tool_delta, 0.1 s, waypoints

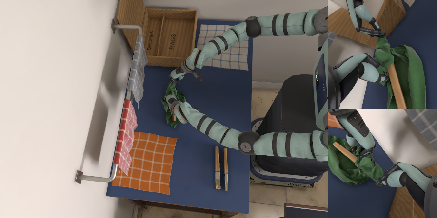R -51 1296 675, 0 100 0, -100 0 -5, 0, tips 10 48 102, 17 35 102, 0 48 108. L -99 1334 570, -29 96 5, 41 17 -89, 0, tips 11 -31 105, 18 -38 104, 3 -39 106. Base. Camera 1364, -8 92 38, 100 9 0

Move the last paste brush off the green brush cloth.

R501501498501500500500t506522486i498486492m504482490 L502497494500500501500t503485495i499506497m501505498 B500500500
